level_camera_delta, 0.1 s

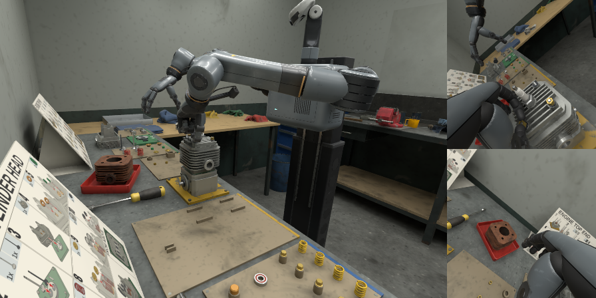R -238 148 990, 2 100 1, -83 2 -56, 96, tips 17 -21 118, 30 113 120, 6 114 121, -19 114 117. L -83 200 719, 0 100 0, 50 0 -87, 0, tips 17 -35 107, 25 -56 109, 6 -45 64, -13 -42 57. Base. Camera 379, 1 29 96, 100 -4 0

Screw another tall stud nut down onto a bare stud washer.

R500500500t500500500i500500500m500500500r500500500 L500501500500499500500t502493497i500508495m500500501r500500500 B500500500
